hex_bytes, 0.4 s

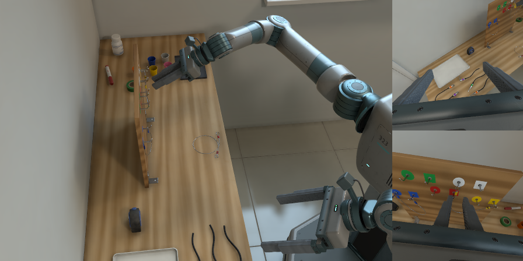R -138 978 1122, -84 53 -10, -11 1 99, 26. L 184 842 485, -76 60 26, 38 8 92, 128. Base. Camera 1289, 0 74 67, 100 0 0

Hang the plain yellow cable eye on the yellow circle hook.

8068028017F6801800CBE800800800800800800000800800800
